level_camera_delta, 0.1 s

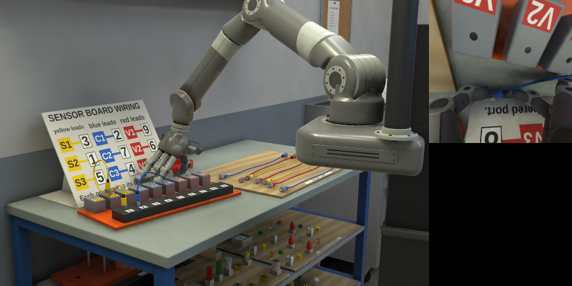R -148 497 1793, -20 98 2, -57 -10 -81, 44, tips 0 -35 158, 30 119 162, 0 32 160, -30 125 157. Base. Camera 506, 0 20 98, 100 -1 0

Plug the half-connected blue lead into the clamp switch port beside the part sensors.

R500500498500501501480t500510500i500506494m500490500r500500500
